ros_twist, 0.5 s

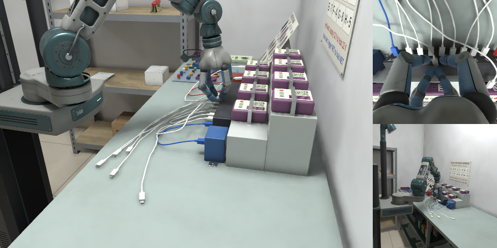R 563 201 898, 17 2 -98, 66 74 13, 18, tips 0 -28 158, 28 0 158, 0 9 157, -10 0 157. Base. Camera 743 -795 1276, -26 86 -44, 96 28 -1

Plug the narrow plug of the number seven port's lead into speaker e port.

twist: {linear: {x: -0.008, y: 0.000, z: -0.006}, angular: {x: 0.03, y: -0.54, z: -0.01}}
gripper: {position: 0.003}
thumb: {thumb_x: 0.000, thumb_y: 0.000, thumb_z: 0.000}
index: {index_x: 0.000, index_y: 0.000, index_z: 0.000}
middle: {middle_x: 0.000, middle_y: 0.000, middle_z: 0.000}
ring: {ring_x: 0.000, ring_y: 0.000, ring_z: 0.000}
cmd_vel: {linear: {x: 0.000, y: 0.000}, angular: {z: 0.000}}
